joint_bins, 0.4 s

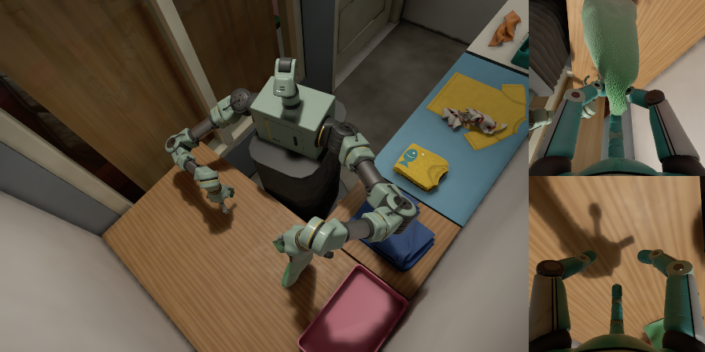R joints 60 43 -66 127 123 -133 19, 387 -191 879, 0 -1 -100, -30 95 -1, 68, tips 0 -42 147, 36 21 147, -36 21 147. L joints 113 49 -78 86 -101 122 45, 493 230 1222, 6 -43 -90, 79 57 -22, 5, tips 0 10 147, 12 -8 145, -5 -6 147. Torso joints 361. Base. Camera 674 439 2204, -32 -35 -88, -50 85 -16

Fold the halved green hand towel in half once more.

128 128 128 128 128 128 128 121 128 128 128 128 128 128 128 128 128 126 109 143 121 136 118 151 52 128 128 128 128 128 128 128 128 128 128 128 128 128
